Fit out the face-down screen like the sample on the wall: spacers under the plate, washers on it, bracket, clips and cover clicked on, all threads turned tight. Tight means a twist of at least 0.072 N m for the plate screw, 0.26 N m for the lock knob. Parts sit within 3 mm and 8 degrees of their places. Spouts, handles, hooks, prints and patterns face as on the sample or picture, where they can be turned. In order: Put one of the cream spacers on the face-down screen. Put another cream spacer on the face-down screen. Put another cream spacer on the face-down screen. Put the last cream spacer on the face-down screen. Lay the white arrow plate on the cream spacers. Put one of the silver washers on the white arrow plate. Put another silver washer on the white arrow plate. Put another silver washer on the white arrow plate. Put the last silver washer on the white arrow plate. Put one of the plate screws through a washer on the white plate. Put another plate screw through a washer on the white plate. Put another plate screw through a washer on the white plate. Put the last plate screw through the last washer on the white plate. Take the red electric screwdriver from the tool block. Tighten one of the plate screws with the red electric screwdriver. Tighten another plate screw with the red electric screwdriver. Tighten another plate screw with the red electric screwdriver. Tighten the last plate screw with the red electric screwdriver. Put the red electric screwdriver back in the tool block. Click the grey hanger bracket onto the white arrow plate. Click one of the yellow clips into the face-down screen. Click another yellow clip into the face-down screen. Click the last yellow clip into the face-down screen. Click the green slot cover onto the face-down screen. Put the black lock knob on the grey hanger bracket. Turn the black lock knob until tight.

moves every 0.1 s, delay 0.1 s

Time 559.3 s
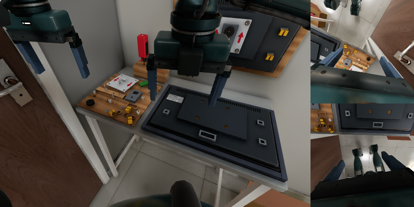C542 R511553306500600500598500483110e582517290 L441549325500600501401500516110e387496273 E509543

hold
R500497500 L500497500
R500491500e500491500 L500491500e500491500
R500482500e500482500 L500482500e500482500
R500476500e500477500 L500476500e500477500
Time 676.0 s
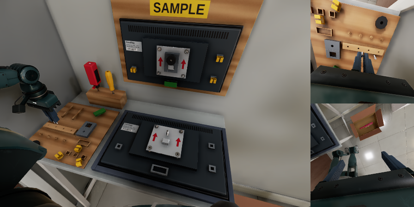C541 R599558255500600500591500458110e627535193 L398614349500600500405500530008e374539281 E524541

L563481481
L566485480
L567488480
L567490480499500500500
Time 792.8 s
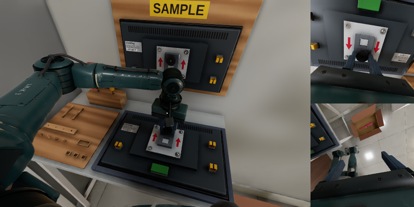C541 R599558255500600500591500458110e627535193 L509613335500600500410500544035e434551330 E524541

L501502501500560499500
L501502501500561499500
L501502501499561499500e499498500
L501502501499560499500
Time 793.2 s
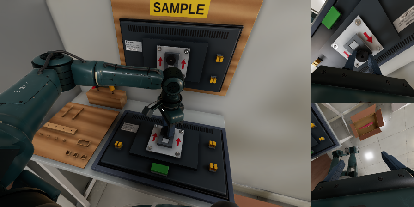C541 R599557255500600500591500458110e627535194 L509613335499600500476499597035e435549330 E524541

L501502500499560499500
L501502500500560499500e499498500
L501502500500561499500
L501502500499560499500
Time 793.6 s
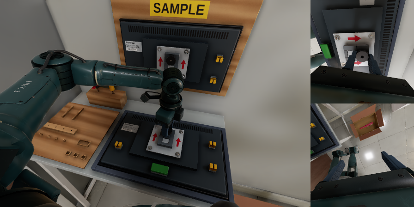C541 R599558255500600500591500458110e627535193 L509613335500600500559500581035e435548330 E524541

L501502500500560499500e500497500
L501502500500561499500
L501502500500561499500
L501502500500560499500
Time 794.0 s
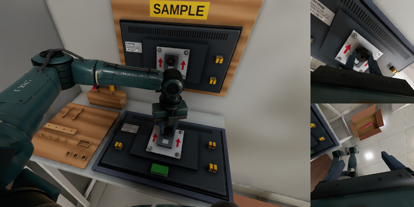C541 R599559255500600500591500458110e627535193 L509614335500600500600500506035e435548330 E524541

L500502500500560499500e499497500
L500502500499560499500
L500502500499560499500
L500501500499557499500
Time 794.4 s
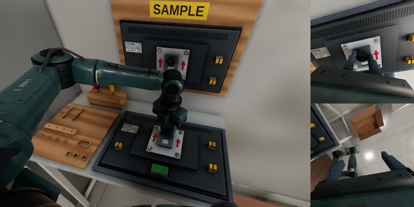C541 R599559255500600500591500458110e627535193 L509614335499600500569501428035e435547330 E524541

L500501500500536499500
hold
L500501500499502500500
hold
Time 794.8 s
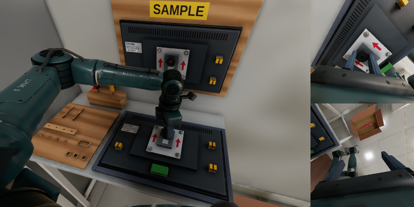C541 R599559255500600500591500458110e627535193 L509614335500600500522500402035e435547330 E524541

hold
L500501500500500500510
L500501500500500500505
L500501500499496500500
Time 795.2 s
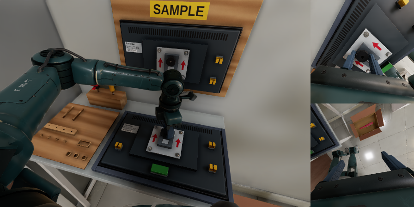C541 R599559255500600500591500458110e627535193 L509615335500600501522501402043e435547330 E524541

L500500500499476500500
L500500500500453500500
L500500500500441500500
L500500500500440501500e500501500
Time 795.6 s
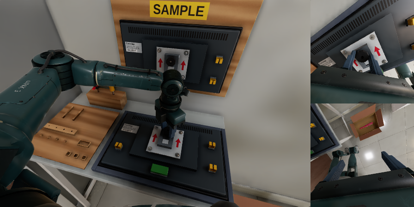C541 R599559255500600500591500458110e627535193 L509615335500600500563500422040e435548330 E524541

L500500500500439501500
L500500500500439501500
L500500500500439500500
L500500500500439500500e500500500
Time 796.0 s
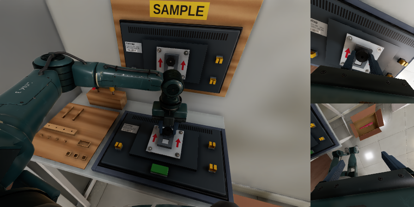C541 R599559255500600500591500458110e627535193 L509615335500600500600500499040e435549330 E524541

L500500500500439501500
L500500500500439501500
L500500500500440500500
L499500500500439500500
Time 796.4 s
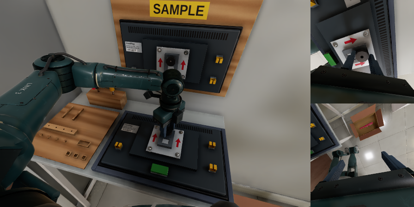C541 R599559255500600500591500458110e627535193 L509614335500600500554500584040e434551330 E524541

L500500500500440501500e501501500
L500500500500439501500
L500500500500439501500
L500500500500440500500
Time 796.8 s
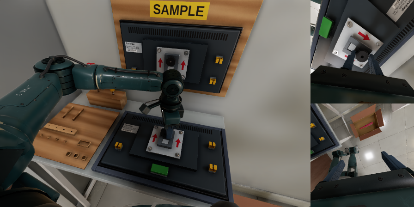C541 R599559255500600500591500458110e627535193 L508615335500600500469500595040e434552330 E524541

L500500500500439500500e499504499
L500500500500439500500
L500500500500439501500
L500500500500439501500e500503500
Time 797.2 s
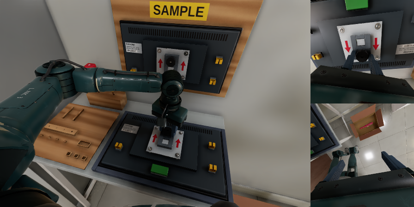C541 R599559255500600500591500458110e627535193 L509615335500600500411500545040e434554329 E524541

L500500500500439500500
L500500500500439500500
L500500500500440500500e500504499
L500500500500440500500
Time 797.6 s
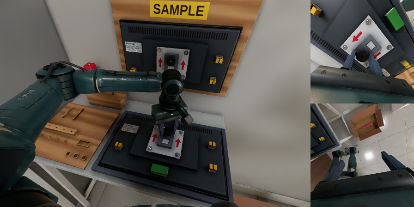C541 R599559255500600500591500458110e627535193 L509615335500600500414500450040e434556329 E524541

L500500500500439500500
L500500500500443501489e499505499
L500501500500464501500
L501500500500486500500
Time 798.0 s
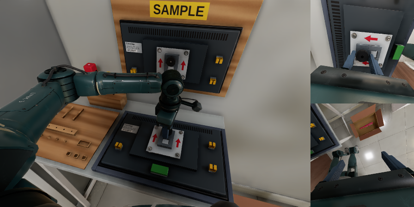C541 R599559255500600500591500458110e627535193 L508615335500600500468500405035e434558329 E524541

hold
L500500500500504500500
L500500500500525500494
L500500500500547499500e500495501
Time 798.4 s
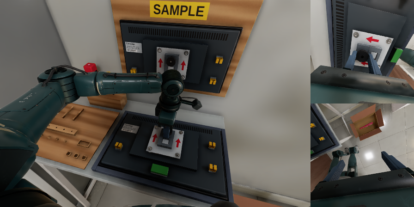C541 R599559255500600500591500458110e627535193 L508615335500600500468500405034e434558329 E524541

L500500500500558499500
L500500500500560499500
L500500500500560499500e500494501
L500500500500560499500
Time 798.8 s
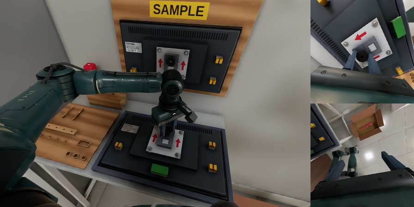C541 R599559255500600500591500458110e627535193 L508615335500600500408500461034e434556329 E524541

L500500500500560499500
L500500500500560500500e500495501
L500500500500560500500
L500500500500560499500
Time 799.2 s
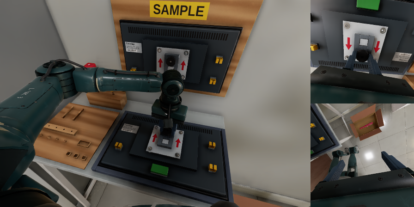C541 R599559255500600500591500458110e627535193 L509615335500600500417500555034e434554329 E524541

L500500500500560499500e501494501
L500500500500560499500
L500500500500560500500
L500500500500561500500
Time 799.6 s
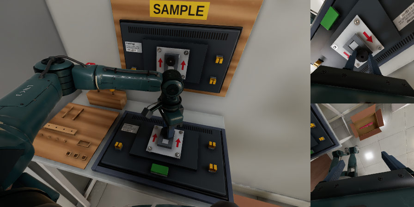C541 R599559255500600500591500458110e627535193 L509615335500600500479500598034e434552330 E524541

L500500500500561500500e502494501
L500500500500560500500
L500500500500560500500
L500500500500560499500
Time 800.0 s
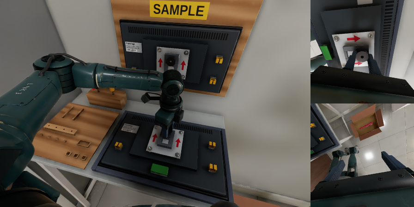C541 R599559255500600500591500458110e627535193 L509615335500600500562500578034e434550330 E524541

L500500500500560499500
L500500500500560500500e501494501
L500500500500560500500
L500500500500560499500
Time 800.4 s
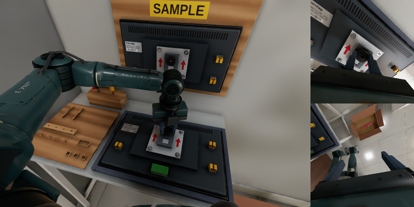C541 R599558255500600500591500458110e627535193 L509614335499600500600501502033e435549330 E524541

L500499500500561499500
L500499500500560499500e500496500
L500499500500560499500
L500499500499557499500
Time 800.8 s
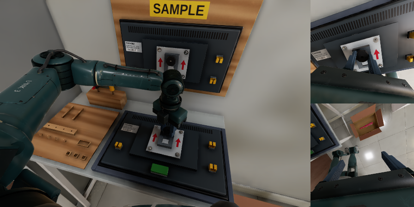C541 R599559255500600500591500458110e627535193 L508615335500600500565500424033e435548330 E524541

L500499500499535500500
L500499500500513500500
hold
hold
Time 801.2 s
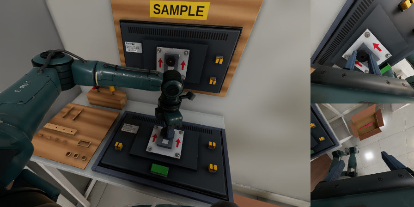C541 R599559255500600500591500458110e627535193 L509615335500600500528500404033e435548330 E524541

L500499500500500500500
L500499500500500500510
L500500500500500500507
hold
hold
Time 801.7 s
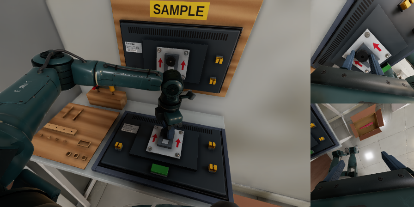C541 R599559255500600500591500458110e627535193 L509615335500600500527500404043e435548330 E524541

L500501500500496500500
L500500500500476500500e500499500
L500500500500453500500
L500500500500442501500
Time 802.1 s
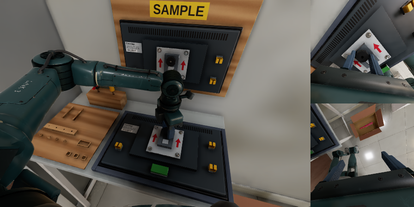C541 R599559255500600500591500458110e627535193 L509615335500600500541500409040e435548330 E524541

L500501500500440501500e500502500
L500500500500439500500
L500499500500439500500
L500500500500439501500e500501500
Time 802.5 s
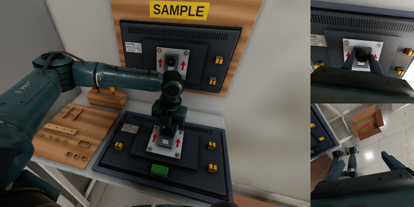C541 R599559255500600500591500458110e627535193 L509615335500600500596500472040e434549330 E524541

L500500500500440501500
L500500500500439500500
L500500500500439500500
L500500500500439501500e500501500
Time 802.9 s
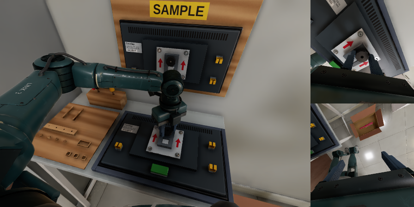C541 R599559255500600500591500458110e627535193 L509615335500600500582500557040e434550330 E524541

L500500500500440501500
L500500500500440500500
L500500500500440500500
L500500500500439500500e501502500
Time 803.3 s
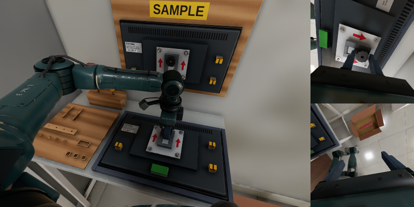C541 R599559255500600500591500458110e627535193 L509615335500600500507500600040e434552330 E524541

L500500500500439501500
L500500500500439500500
L500500500500439500500
L500500500500439500500
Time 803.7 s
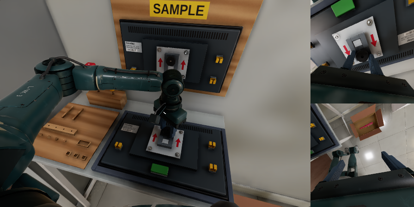C541 R599558255500600500591500458110e627535193 L509614335500600500427500568040e434553330 E524541

L500500500500439500500e499503499
L500500500500440500500
L500500500499440501500
L500501500499439501500e499505499
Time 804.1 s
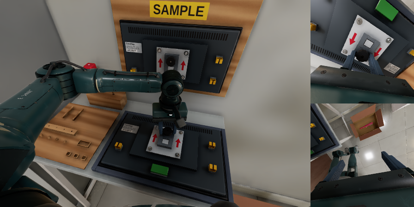C541 R599559255500600500591500458110e627535193 L509615335500600501401500486040e434556329 E524541

L500500500500439500500
L500500500501439500500
L500500500500444501489e501502500
L500500500500464500500
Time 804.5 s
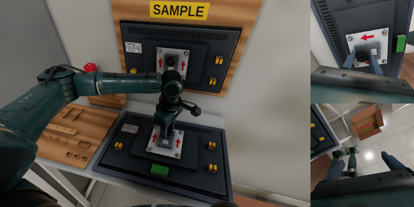C541 R599559255500600500591500458110e627535193 L509615335500600500449500414040e434558329 E524541

L500500500500486500500
hold
L500500500500504500500
L500500500500525500494
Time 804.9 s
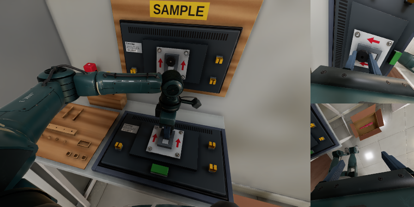C541 R599559255500600500591500458110e627535193 L509615335500600500479500402034e434558329 E524541

L500500500500547500500
L500500500500558500500
L500500500500560499500e500494501
L500500500500560499500
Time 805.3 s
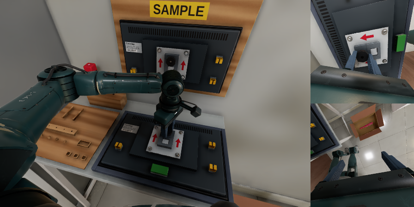C541 R599559255500600500591500458110e627535193 L509615335500600500430500429033e434557329 E524541

L500500500500560499500
L500500500500560499500
L500500500500560499500e499494501
L500500500499561499500
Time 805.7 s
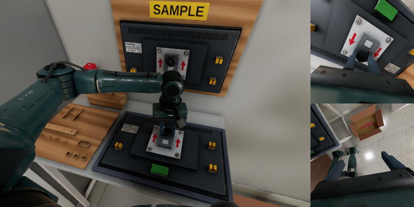C541 R599559255500600500591500458110e627535193 L509615335499600500402499520033e434555329 E524541

L500500500499560499500
L500500500499560499500e500494501
L500500500499560499500
L500500500499560499500
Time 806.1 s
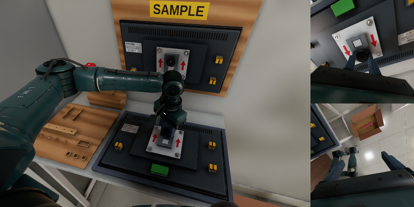C541 R599559255500600500591500458110e627535193 L509615335499600500444499583033e434553330 E524541

L500499500499560499500
L500499500499560499500e498496500
L500499500499561499500
L500499500499560499500
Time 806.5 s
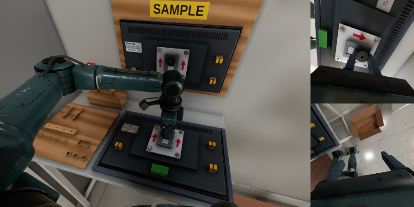C541 R599559255500600500591500458110e627535193 L509615335500600501528499596033e434552330 E524541

L500499500499560500500e501494501
L500499500500560500500
L500499500500560499500
L500499500500561500500
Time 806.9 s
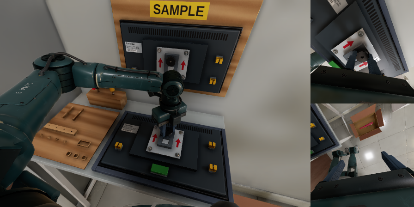C541 R599559255500600500591500458110e627535193 L509615335500600500592500540032e434550330 E524541

L500499500500560500500e502494501
L500499500500560499500
L500499500500561499500
L500499500499560499500
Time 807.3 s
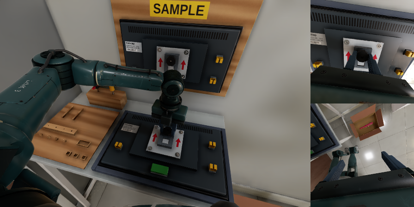C541 R599558255500600500591500458110e627535193 L509615335500600500589500454032e435548330 E524541

L500499500499556499500e499496500
L500499500499536499500
hold
hold
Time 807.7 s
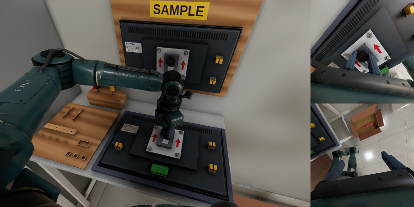C541 R599559255500600500591500458110e627535193 L508615335499600500534501406032e435547330 E524541

hold
L500499500499500500510
L500500500499500500507
hold
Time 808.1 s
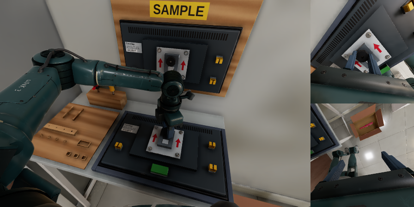C541 R599559255500600500591500458110e627535193 L509615335499600500533501405038e435547330 E524541

hold
L500500500500486500500
L500500500500463500500
L500500500500446500500
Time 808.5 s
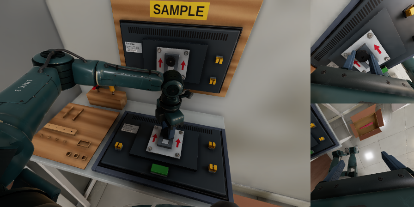C541 R599559255500600500591500458110e627535193 L509615335500600500546500411039e435548330 E524541

L500501500500440500500e499501500
L500500500500439501500
L500499500500439501500
L500500499500440501500
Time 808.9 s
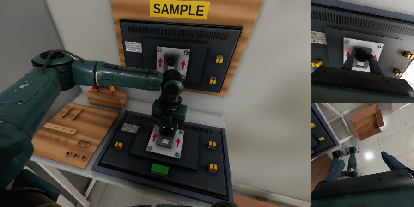C541 R599558255500600500591500458110e627535193 L509615335500600500598500478039e435548330 E524541

L500501500500439501500
L500500500500439500500e499503499
L500500500500439500500
L500500500500439501500
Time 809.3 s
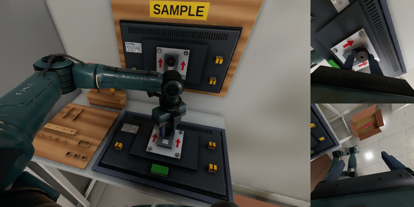C541 R599559255500600500591500458110e627536193 L509616335500600500578500562039e434551330 E524541

L500501500500440501500e499503500
L500500500500440501500
L500500500500440501500
L500500500500439500500e501501500
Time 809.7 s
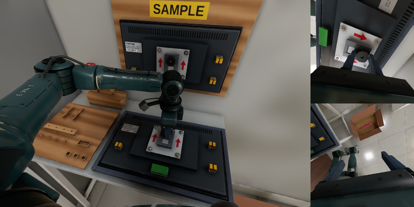C541 R599559255500600500591500458110e627535193 L509615335500600500501500600039e434552330 E524541

L500500500500439500500
L500499500500439500500
L500500500500439501500
L500500500500440501500
